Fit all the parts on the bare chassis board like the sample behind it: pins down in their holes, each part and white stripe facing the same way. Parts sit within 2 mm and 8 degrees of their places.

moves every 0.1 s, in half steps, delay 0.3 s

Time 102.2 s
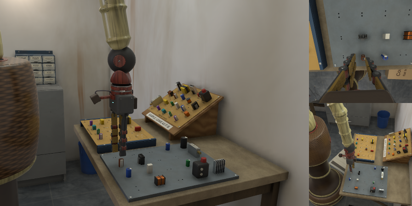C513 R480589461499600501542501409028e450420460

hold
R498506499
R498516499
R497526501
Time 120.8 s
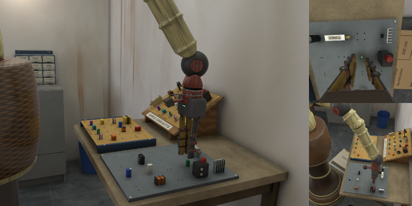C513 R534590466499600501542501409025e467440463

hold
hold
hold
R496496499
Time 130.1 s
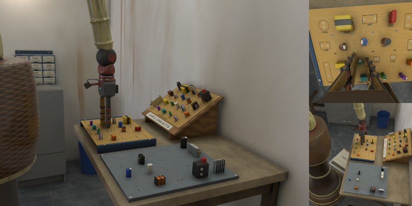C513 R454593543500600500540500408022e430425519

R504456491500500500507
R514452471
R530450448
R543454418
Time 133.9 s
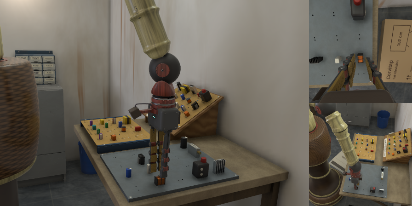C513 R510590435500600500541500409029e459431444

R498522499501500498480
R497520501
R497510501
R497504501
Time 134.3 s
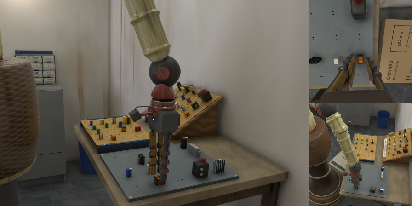C513 R510594435500600500542500409029e460434444

hold
R497500501
R497500501
hold
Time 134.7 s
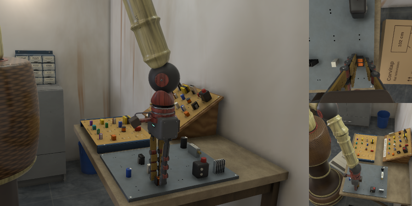C513 R511596435500600500542500409018e461436444

R497502501
hold
hold
R497496501
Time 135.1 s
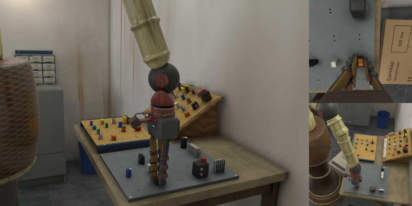C513 R510596435500600500542500409017e461436444

R496486502
R493468510500496500500
R487452523500492500500
R475444553500482500500
R461444584499472502500
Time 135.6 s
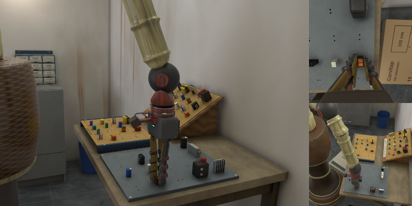C513 R510595436500600500542500409017e460433445

R454446606499466502500
R453446615502462501500
R450450618502460501500
R450458618502460501500
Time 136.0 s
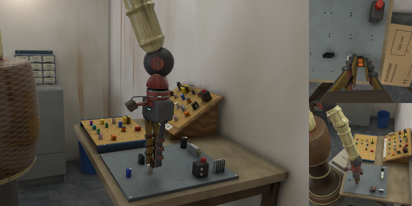C513 R504584449501600499556499417017e454421456

R450474618502460501500
R449488620503460502500
R449496620503460502500
R449498620502460501500
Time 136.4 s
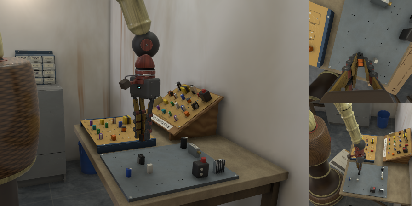C513 R494575475501600499578499437017e446413472

R449496620502460501500
R446496620502460501500
R448498619502460501500
R449498620503460499500
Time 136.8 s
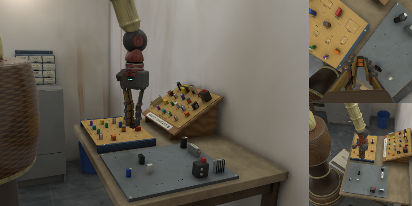C513 R484575501500600499593499462017e440411488

R449498620503460499500
R449502620502460501500
R449510620503460502500
R451520621503460502500
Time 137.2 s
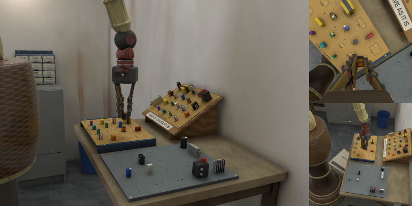C513 R473574526501600499600499491017e433412504

R452528619502460501500
R454534613502462501500
R461536592503468499500
R471534565504476501500
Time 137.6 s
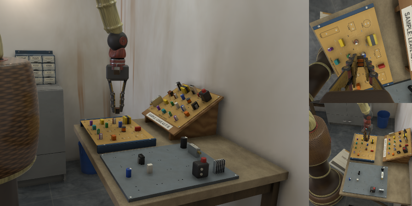C513 R463578552500600499598500521017e426418520

R485532533
R498526511502496501500
R501518498
R501506498
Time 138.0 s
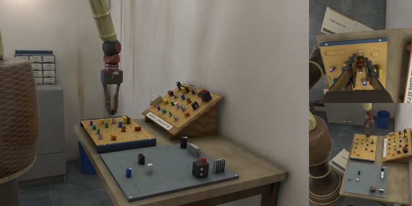C513 R455586571500600500591500541017e423426530

R498500499
hold
hold
hold
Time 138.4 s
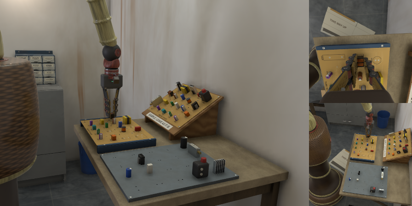C513 R455589571500600500591500542017e424429531

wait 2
R502498497
R503496495
hold
R501496496
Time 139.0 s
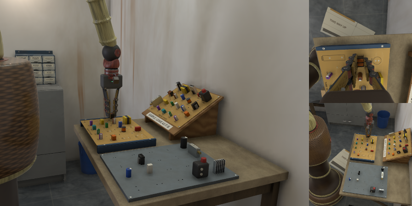C513 R455590571500600500591500542017e424429531

hold
hold
R499498497
R497500498
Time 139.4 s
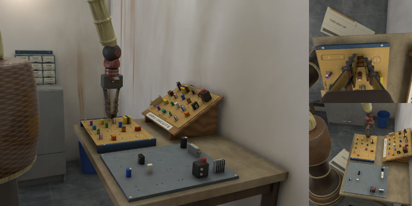C513 R456590571500600500591500542017e424429531

R497502498
R497502498
hold
R499498494
R502498494
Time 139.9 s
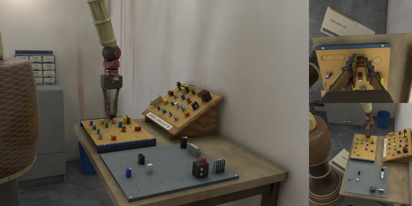C513 R455590571500600500591500542017e424429531

hold
R502498497
R503498499
R500500500
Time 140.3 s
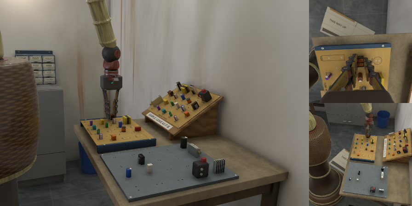C513 R455591571500600500591500542017e425430531

R498504499
R499506497
hold
R498500496
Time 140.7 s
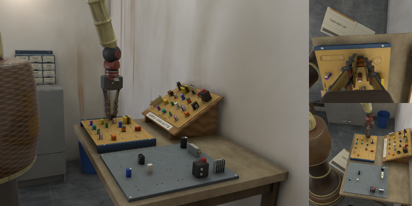C513 R455591571500600500591500542017e425430532

hold
hold
R499496497
hold
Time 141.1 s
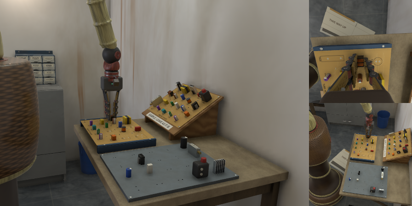C513 R455592571500600500591500542017e425431532

hold
hold
R499496497500500500510
hold
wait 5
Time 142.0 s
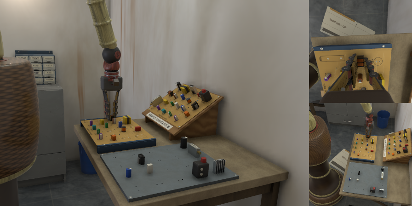C513 R455592571500600499591500542017e425431532

hold
R499494497
R499488497
R502474494
R511450488
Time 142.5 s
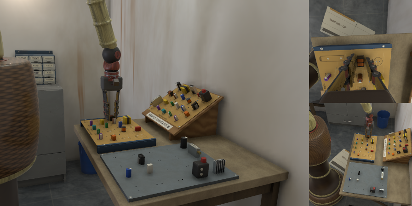C513 R455592571500600499591500542027e425430532

R527432474
R551424452
R572426428
R589426417
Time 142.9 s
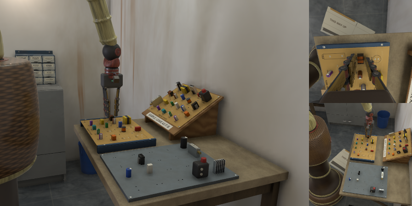C513 R457585570500600500591500542027e424423527

R595436412500500500500
R596456410
R594476409
R594490409
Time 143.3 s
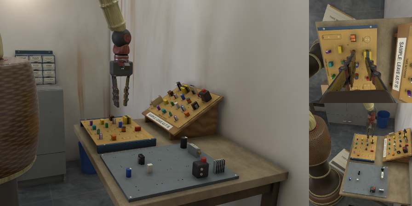C513 R473569555500600501591500542027e430413513

R596496410
R594500409
R594504409
R594514409
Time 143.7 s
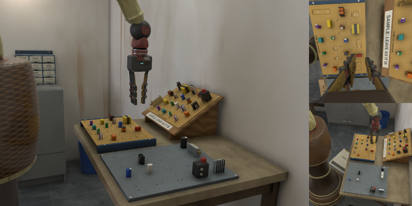C513 R493565535499600501591500542027e440413500

R593528410
R593544410
R593554410
R590560411
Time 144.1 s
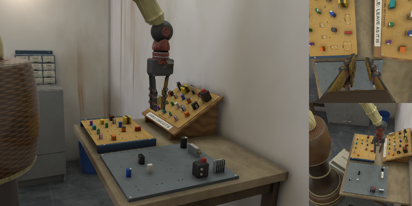C513 R513567516499600501591500542027e452420490

R582558420
R565550438
R543540457
R519524479
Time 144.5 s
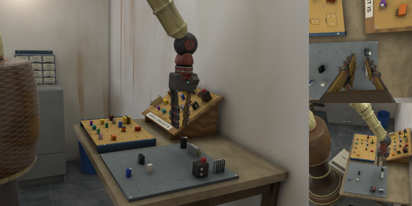C513 R534579497499600501591501542027e465436480

R504510493
hold
hold
hold
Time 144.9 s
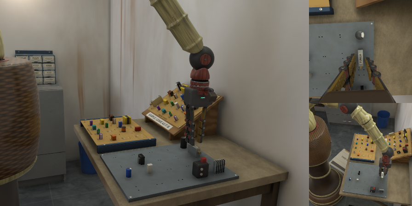C513 R542587489499600501591500542027e469443476

hold
hold
R496496502
R495496504
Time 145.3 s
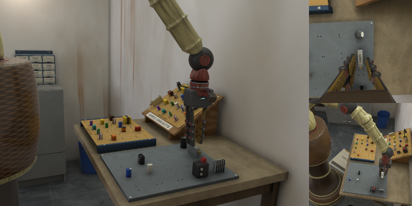C513 R542587489500600500591500542027e469443477

R495496504
hold
hold
R496504499
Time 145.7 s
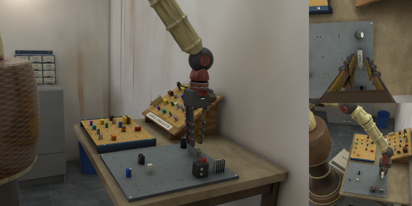C513 R542587490500600500591500542027e469443477

R496514499
R496524499
R497524501500500500481
R496518499
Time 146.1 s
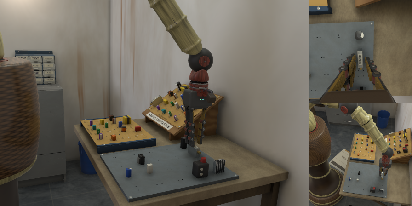C513 R541589490500600500591500542027e469445477

R497508501
R497502501
R496500499
hold
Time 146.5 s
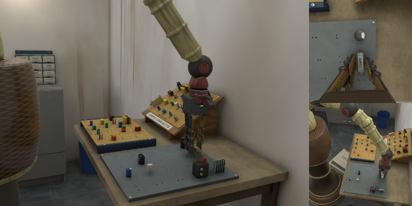C513 R541594490500600500591500542026e470448477

R496498499
R497500501
hold
hold
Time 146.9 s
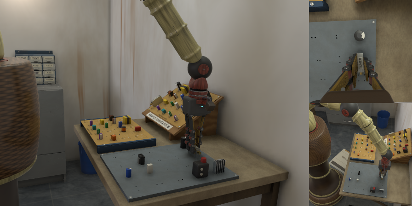C513 R541594490500600500591500542016e470449477

R497492501
R496480499
R489454505500504500500
R478432514500508500500
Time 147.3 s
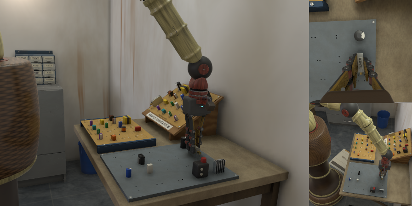C513 R541594490500600500591500542015e470449477

R452422533498520499500
R425422551500530500500
R406422565500538500500
R399424572501542503500
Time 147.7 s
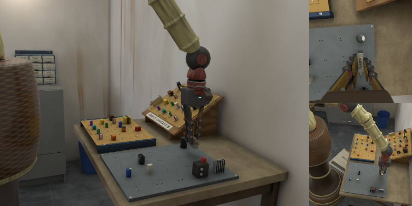C513 R536583493500600500594499535015e465437479

R396434573501544503500
R398448571501544503500
R395468572501544503500
R395486572501544503500
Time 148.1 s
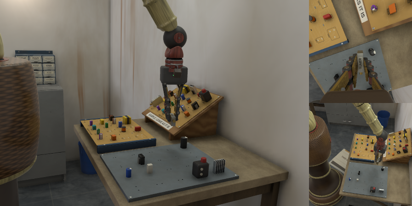C513 R516567508501600500600499505015e451418487

R396496573502544501500
R395498575502544501500
R394500573502544501500
R394504573503546502500
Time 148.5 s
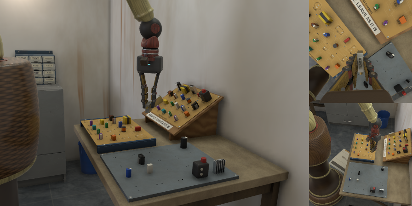C513 R494564523501600499596499473015e439410496

R395518572503546502500
R396532573501544503500
R396546573501544503500
R396554573502544501500
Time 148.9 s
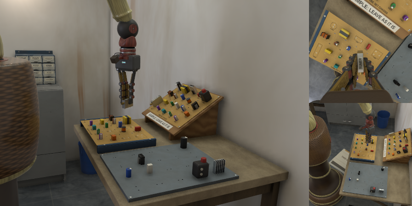C513 R471566539501600500582499442015e428407506

R396560570503544502500
R399558565503542502500
R420552552502534501500
R441544538502524501500
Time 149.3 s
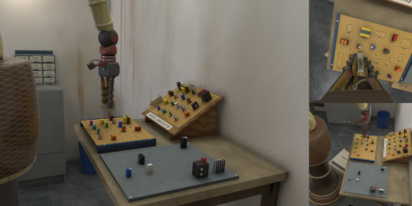C513 R449577555501600499559499419015e420414521

R468528519503514502500
R490512508
R500502500
R499500497500500500500
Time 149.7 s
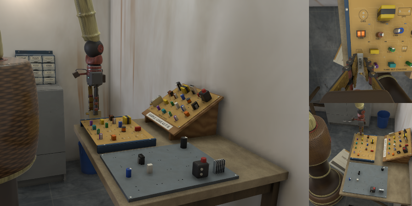C513 R436587564500600499542499409015e414421530

hold
hold
hold
hold
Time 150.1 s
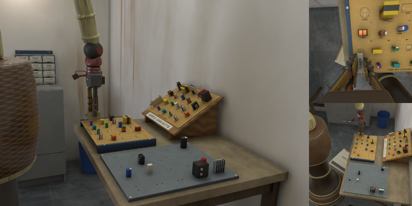C513 R436588565500600500542500409015e414422531

R503496495
hold
hold
R501496496
